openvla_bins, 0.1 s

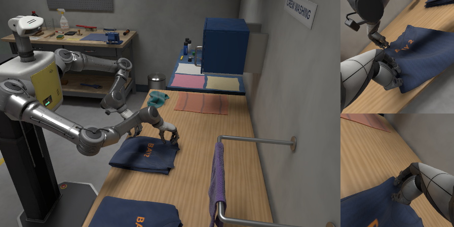R -11 155 1494, -1 87 50, 95 -16 28, 24, tips 15 30 134, 25 71 136, 7 71 135, -11 72 131. L -220 119 1544, -1 86 51, -94 -19 30, 16, tips 16 -35 134, 25 -67 135, 6 -67 135, -11 -67 131. Base. Camera 1749, 1 -86 -51

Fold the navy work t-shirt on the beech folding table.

128 135 131 128 128 128 61 128 128 128 128 128 128 128 128 128 128 128 128 129 135 132 128 128 128 39 128 128 128 128 128 128 128 128 128 128 128 128 128 128 128
